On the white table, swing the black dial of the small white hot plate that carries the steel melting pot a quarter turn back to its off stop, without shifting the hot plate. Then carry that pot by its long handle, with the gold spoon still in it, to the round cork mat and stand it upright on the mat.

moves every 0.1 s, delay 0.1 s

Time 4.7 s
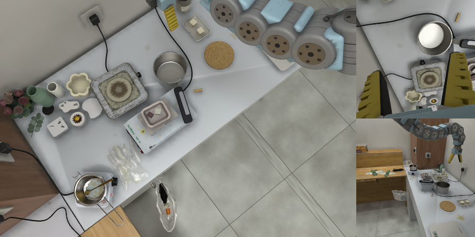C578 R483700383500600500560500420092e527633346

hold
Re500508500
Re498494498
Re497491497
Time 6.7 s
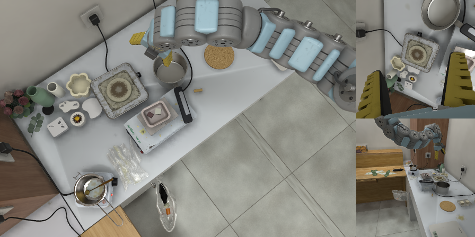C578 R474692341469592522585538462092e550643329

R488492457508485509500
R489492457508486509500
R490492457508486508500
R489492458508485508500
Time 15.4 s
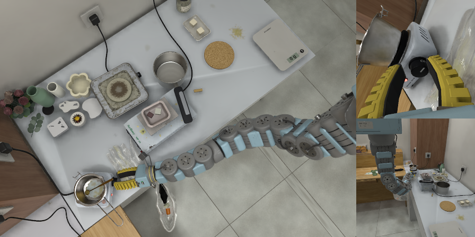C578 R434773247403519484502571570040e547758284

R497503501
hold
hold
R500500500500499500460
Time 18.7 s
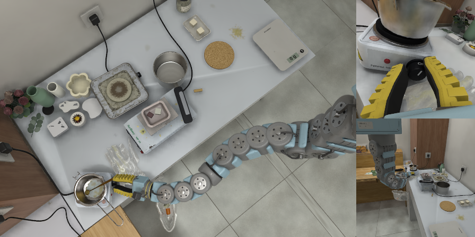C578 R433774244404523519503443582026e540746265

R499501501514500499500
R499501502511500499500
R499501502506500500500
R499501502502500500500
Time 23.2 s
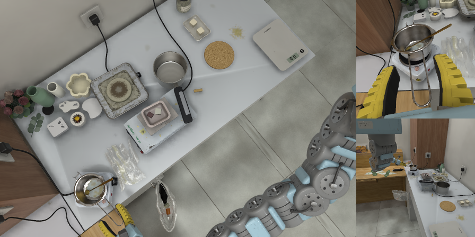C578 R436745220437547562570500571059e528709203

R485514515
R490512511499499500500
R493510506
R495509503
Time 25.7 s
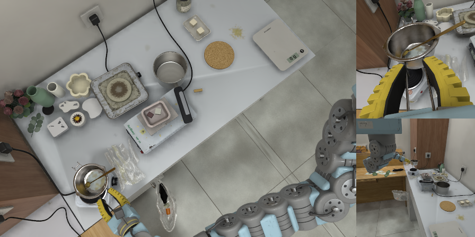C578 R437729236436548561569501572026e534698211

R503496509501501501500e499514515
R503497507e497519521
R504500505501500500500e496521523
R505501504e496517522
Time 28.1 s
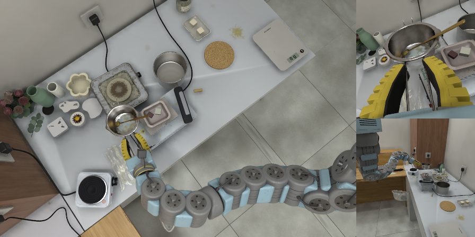C578 R461727288467547582593500538026e539709242

R500499500501500500500 B477547427
B477543431
B477537437
B478531444
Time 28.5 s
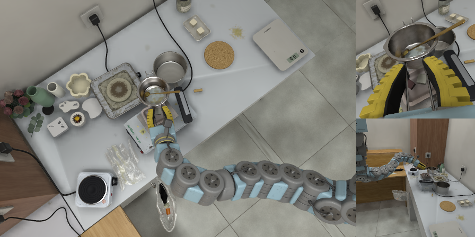C578 R484727312485547587599500516026e550709250

B480526453
B483519463
B488513473
B493508484
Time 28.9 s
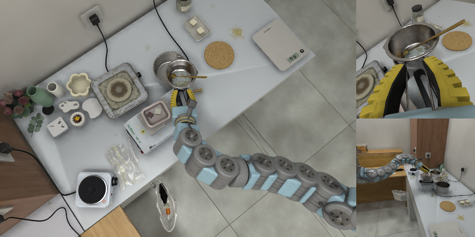C578 R503727326497547588600500503026e559709255

hold
hold
hold
hold
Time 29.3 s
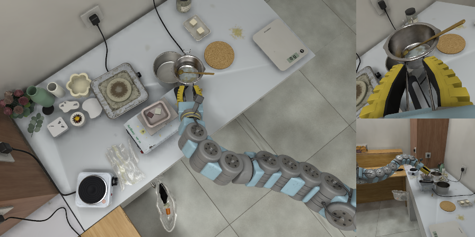C578 R505727327499547588600500501026e560709255

R500500500
hold
hold
R503499503
R507499507e510506516
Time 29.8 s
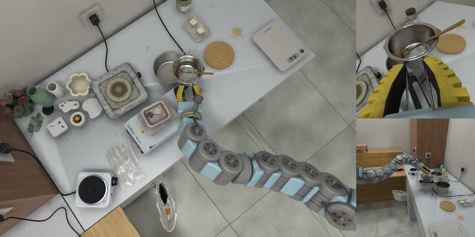C578 R505727327499547588600500501026e560709256

R513500514501499500500e516512529
R518501519501498500500e521514536
R525501525500497500500
R532501533500497499500
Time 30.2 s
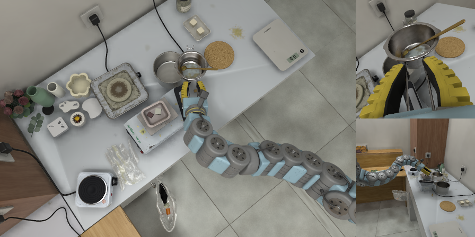C578 R511727333496546588600501504026e570714271

R538501539500497499500
R539500539500497500500
R539502538501496500500e547505540
R539503539501496500500e547507535
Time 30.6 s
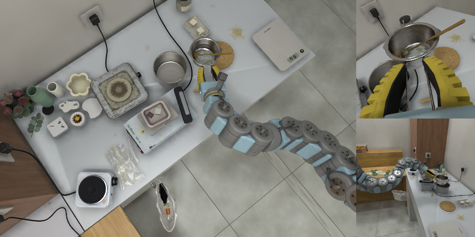C578 R527727349492546588600500509026e589715290

R539510538500497500500e544514528
R537519536500497500500e539526520
R530530529501497500500e533532510
R520540520501498500500e527530501
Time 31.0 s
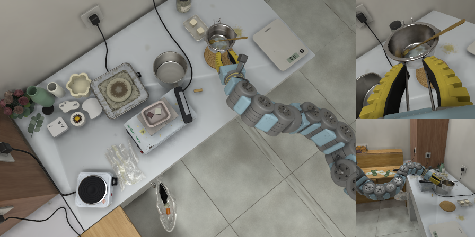C578 R543733365486546588599500515026e606724299

R511547510501499500500e516527496
R505551503e509528491
R501548500
R499539499
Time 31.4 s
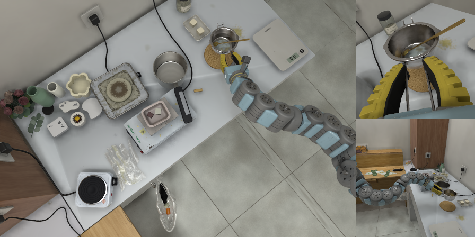C578 R548755369486546588599500516026e611736296

R499529499
R501520499
R500513499
R499509500
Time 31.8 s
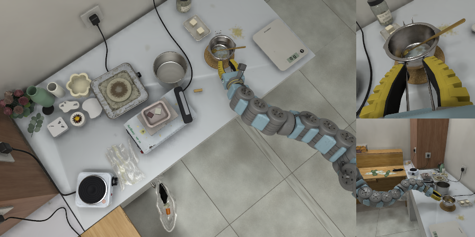C578 R547766369485546588599500517026e611741294

R500506500
hold
hold
hold
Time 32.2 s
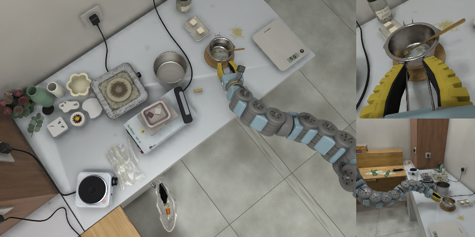C578 R547768369485546588599500517026e611742294

R500500500500500500534
hold
hold
hold
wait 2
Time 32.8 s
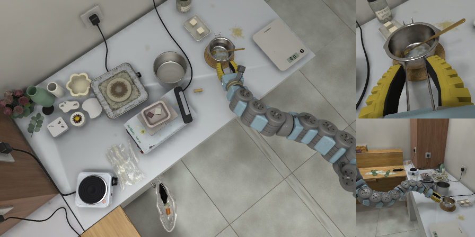C578 R547768369485546588599500517055e611742294

hold
hold
R500499500
R500495497
R501489492
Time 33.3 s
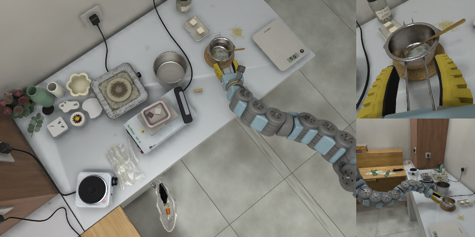C578 R547768368485546588599500517060e612742294

R503479484
R503471477
R504469475
R502471477
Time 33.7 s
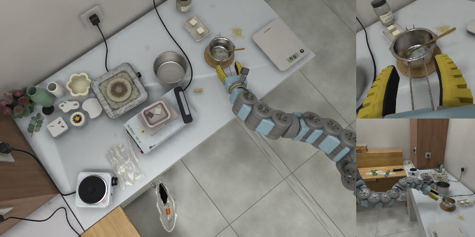C578 R549758360485545588599500517060e615737294

R501478483e498493497
R501487490
R500493496
hold
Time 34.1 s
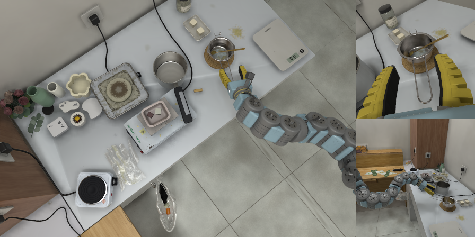C578 R550750354485546588599500517060e615734293

hold
hold
hold
hold
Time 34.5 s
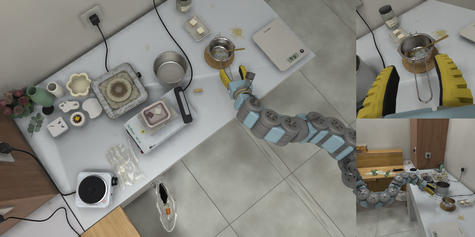C578 R550749354485546588599500517060e615734293

hold
hold
hold
hold
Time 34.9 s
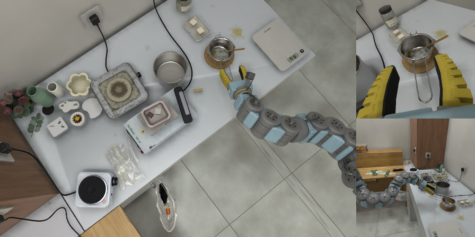C578 R550749354485546588599500517060e615734293

hold
hold
hold
hold
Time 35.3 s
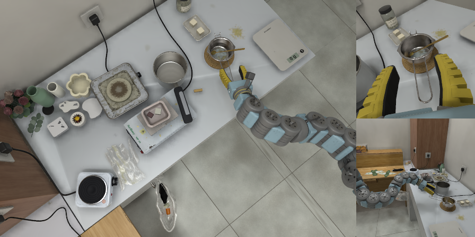C578 R550749354485546588599500517060e615734293

done
